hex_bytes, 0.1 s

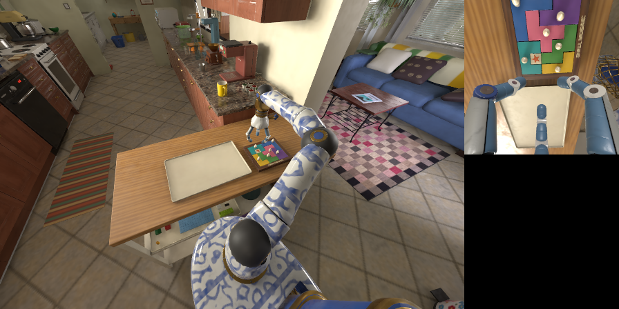R 137 560 634, -1 100 0, -16 0 -99, 59, tips 0 -37 147, 32 19 147, -32 19 147. Base. Camera 712, 0 74 68, 100 0 0

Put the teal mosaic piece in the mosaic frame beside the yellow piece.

done
